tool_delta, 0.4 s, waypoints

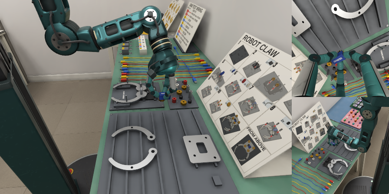R 53 346 501, 1 100 -1, -55 1 83, 20, tips 0 -19 152, 16 9 152, -16 9 152. Base. Camera 446, -1 58 81, 100 2 0

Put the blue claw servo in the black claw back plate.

R479592500499500500485t500507497i493494496m509494495 B500500500
